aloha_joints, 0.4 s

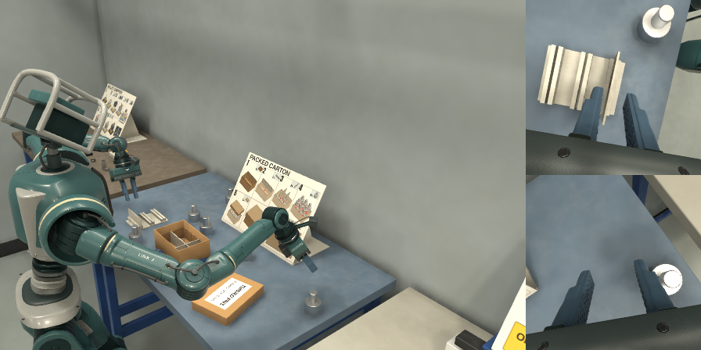R joints 64 36 -48 69 -136 76 30, 679 -330 125, 54 -8 -84, -15 -99 0, 46. L joints 72 105 -79 127 -70 71 -60, 289 363 124, 7 -37 -93, -98 -21 1, 24. Torso joints 438. Base. Camera -2 -1373 958, 41 82 -40, 90 -44 1
[1.262, 1.839, -1.376, 2.216, -1.230, 1.240, -1.053, 0.22, 1.112, 0.637, -0.830, 1.210, -2.370, 1.325, 0.516, 0.42, 0.438, 0.000, 0.000, 0.000]

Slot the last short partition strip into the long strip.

[1.214, 1.784, -1.419, 2.244, -1.308, 1.147, -0.990, 0.22, 1.112, 0.636, -0.830, 1.209, -2.370, 1.325, 0.516, 0.42, 0.438, 0.000, 0.000, 0.000]
